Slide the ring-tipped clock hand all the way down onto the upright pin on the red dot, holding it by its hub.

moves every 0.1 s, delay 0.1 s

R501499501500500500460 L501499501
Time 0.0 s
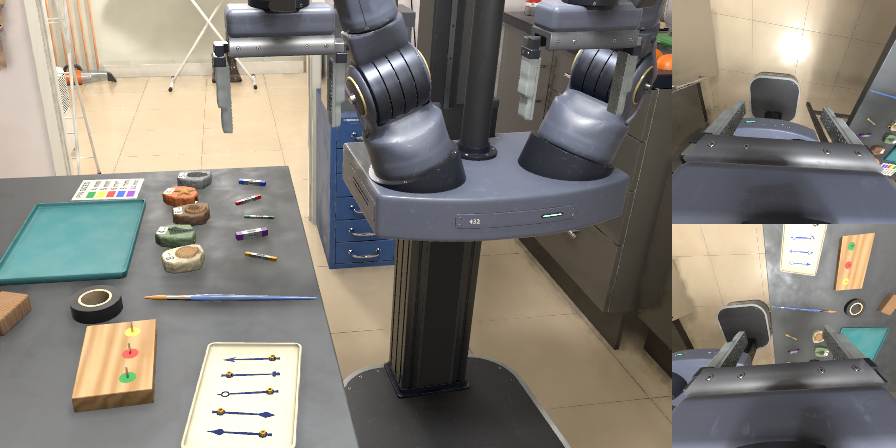C526 R489560432500600500402500479110e499489509 L576561449500600500402500480110e621489512

R501500500500502500460
R500502498499504501460
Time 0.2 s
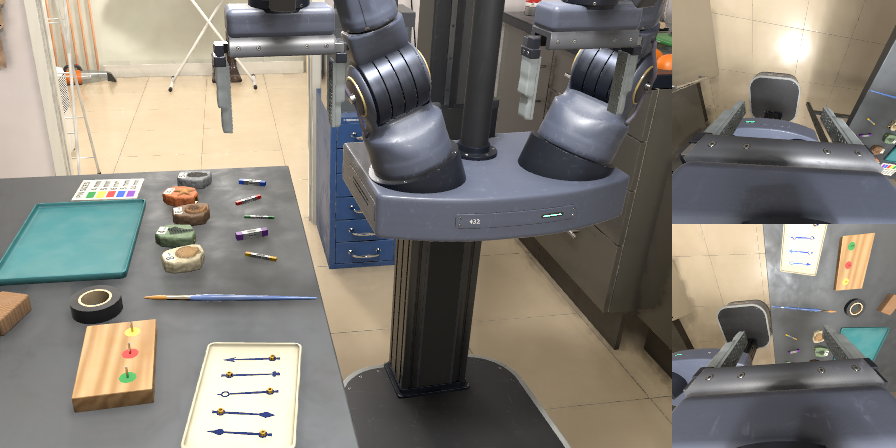C526 R489560432500600500402500479110e499489509 L576561449500600500402500480110e621489512

R500505494498508501500
R500507491498512501460
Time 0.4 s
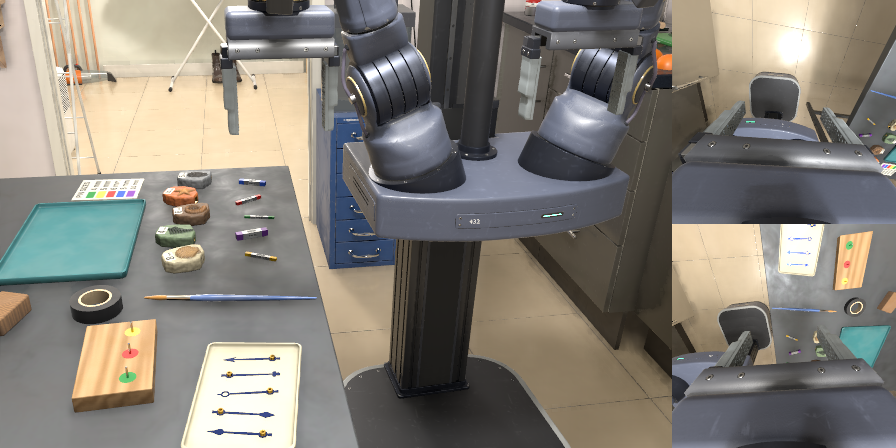C526 R488561431499600499401499483087e499489508 L576561449500600500402500480110e621489512

R500510488498515502460
R500512486498517502460
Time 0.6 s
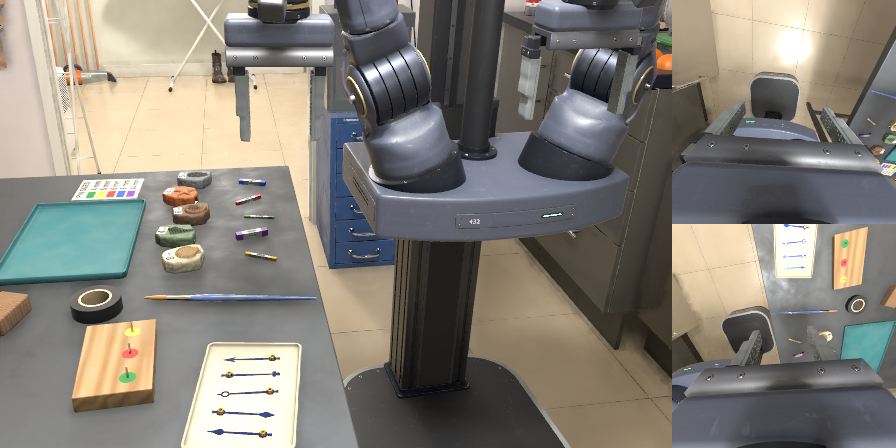C526 R488563429499600498400498493059e499489507 L576561449500600500402500480110e621489512

R499515483497518502461
R499517481497518502500
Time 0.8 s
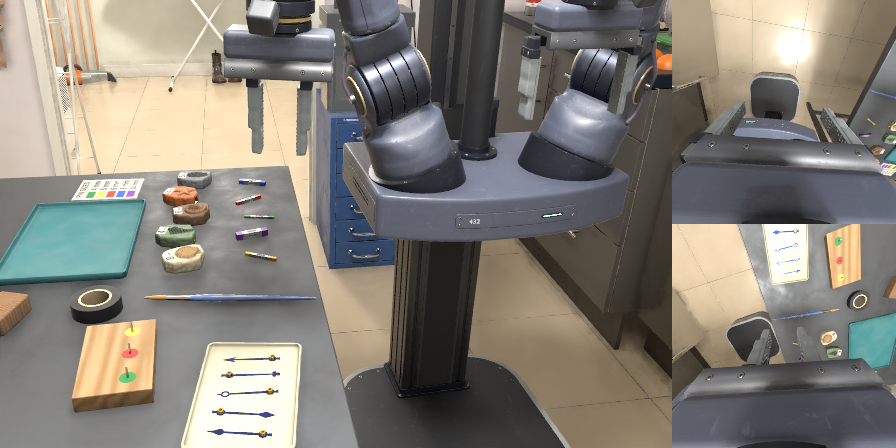C526 R488566425497600497400497506030e501489503 L576561449500600500402500480110e621489512

R499518481497518502500
R499518480497518502500
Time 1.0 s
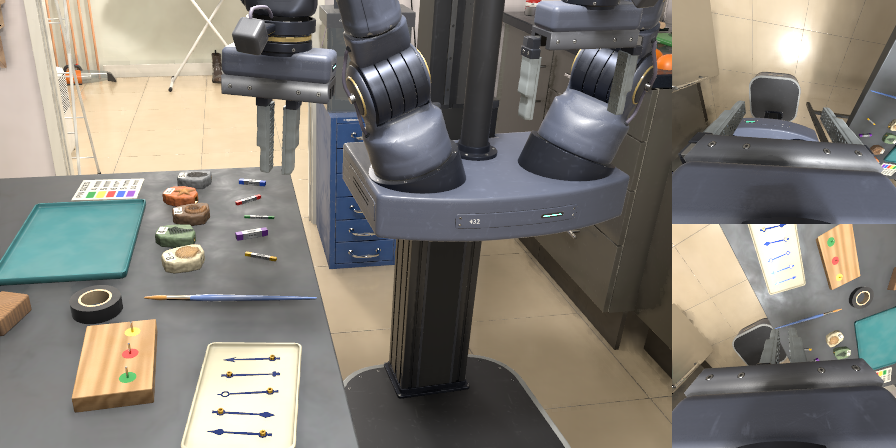C526 R488570420495600496402496520013e502490499 L576561449500600500402500480110e621489512

R499518481497518502500
R499518481497518502500
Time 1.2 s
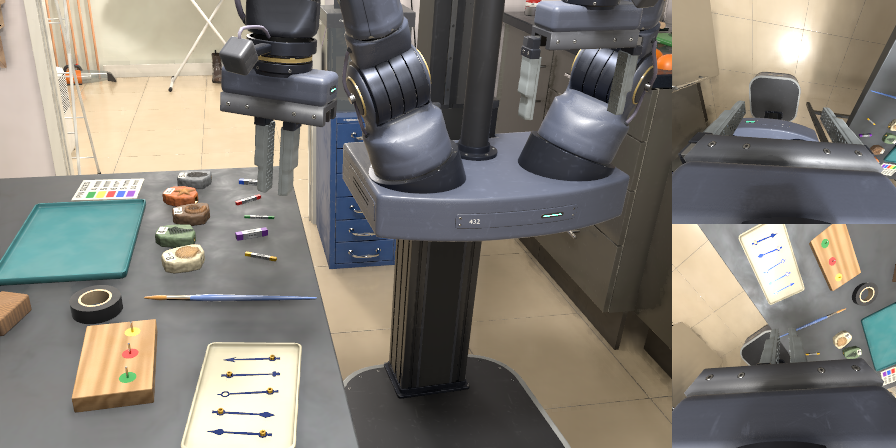C526 R487574416493600495406495533013e504491494 L576561449500600500402500480110e621489512

R499518481496518502500
R499519482497517502500
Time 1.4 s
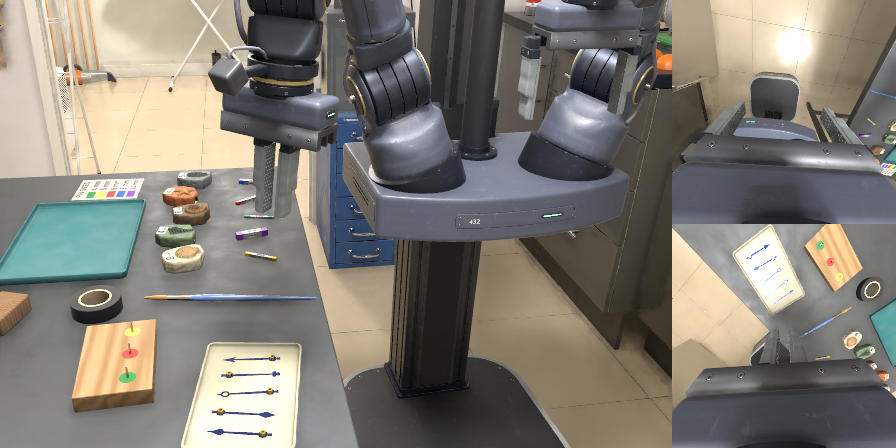C526 R487578412491599494411494546013e506492489 L576561449500600500402500480110e621489512

R499520482497518502500
R499520482497518502500
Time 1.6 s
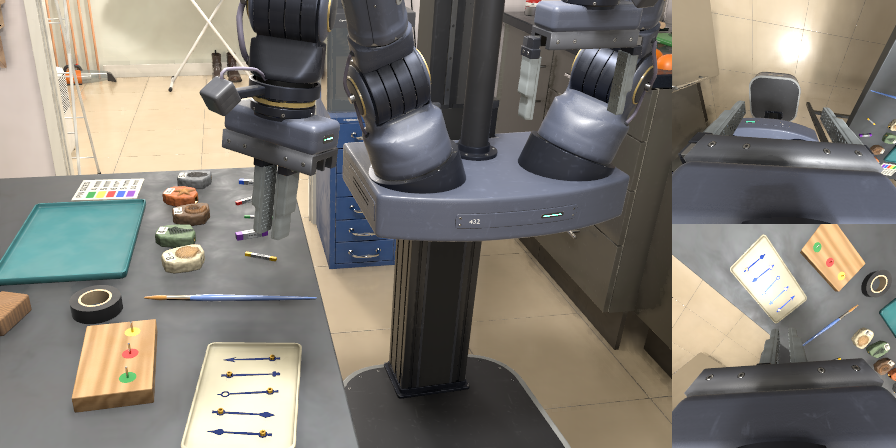C526 R487583407488599493418494557013e508494484 L576561449500600500402500480110e621489512

R500520484497517502500
R499520485497518502500
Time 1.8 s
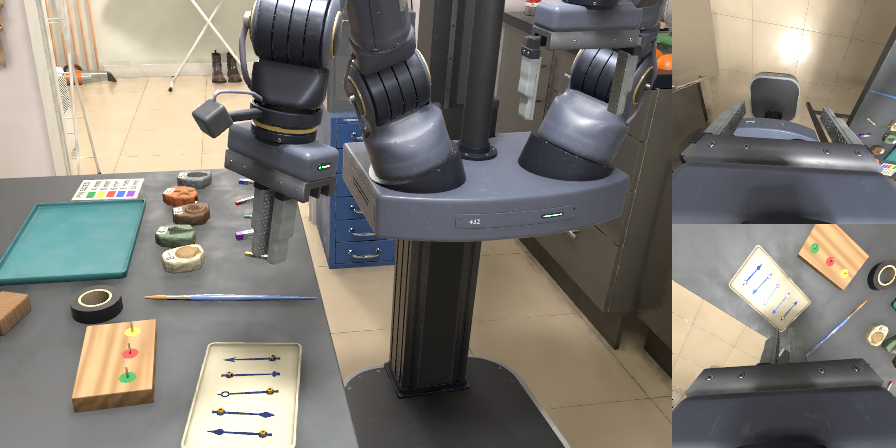C526 R486588403486599493427494568013e510496478 L576561449500600500402500480110e621489512

R499521485497518503500
R499522485497518502500
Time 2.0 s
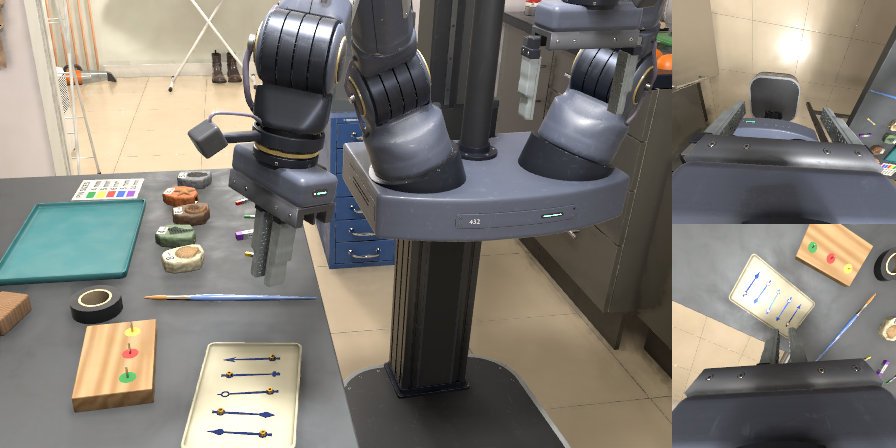C526 R486592400484598494437495577013e512499473 L576561449500600500402500480110e621489512

R500523486497518502500
R499523488497518502500
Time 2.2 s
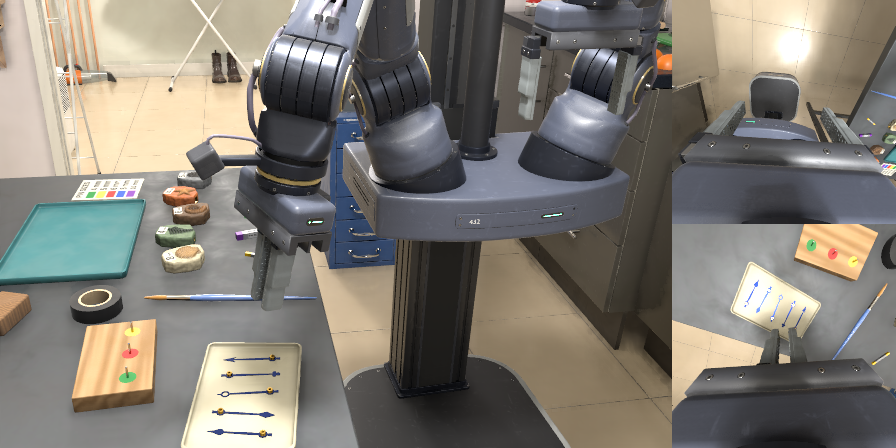C526 R486597396481598494448495585013e515502468 L576561449500600500402500480110e621489512

R500522491497517502500
R499521493497517502500
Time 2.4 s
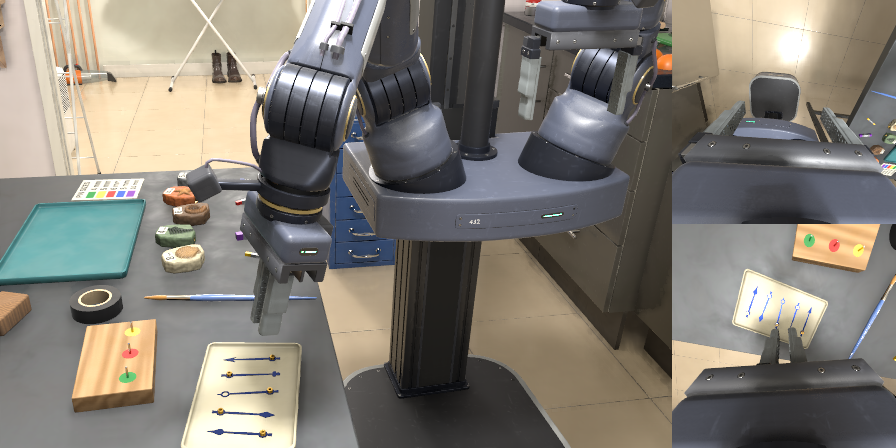C526 R485603394479598495460496592013e517505463 L576561449500600500402500480110e621489512

R500518495497517502500
R500515497497516502500
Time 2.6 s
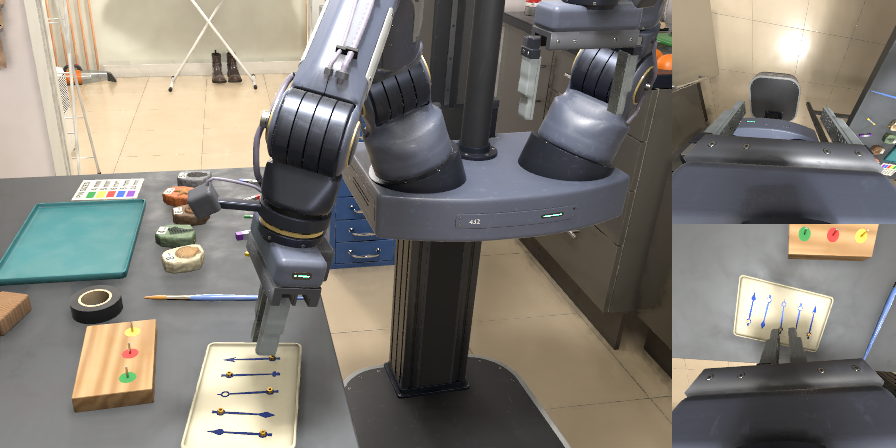C526 R485608392477597496472497596013e519509459 L576561449500600500402500480110e621489512

R501511499497512502500
R500508501498509501500
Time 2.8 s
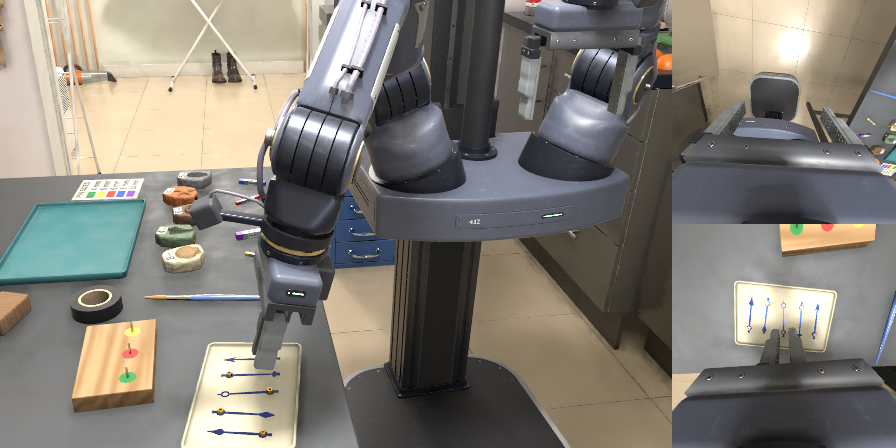C526 R485611391475597497483499599013e522511457 L576561449500600500402500480110e621489512

R500505502499505501500
R500501501500502500500
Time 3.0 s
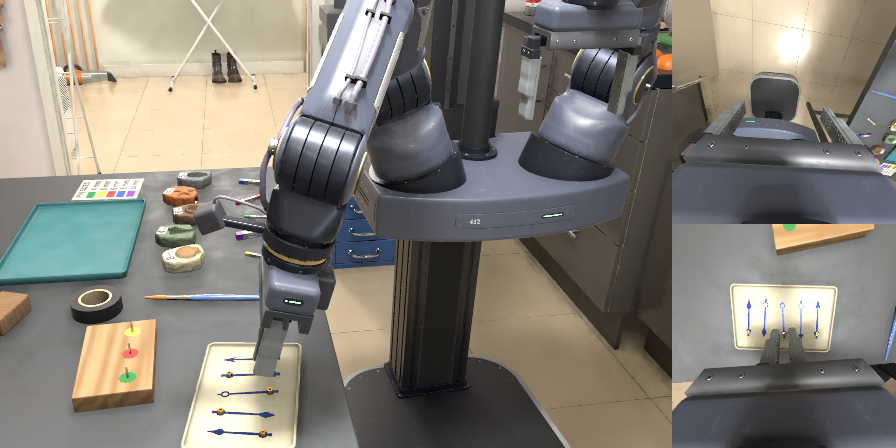C526 R485612391474597497489500599013e523513455 L576561449500600500402500480110e621489512

hold
hold
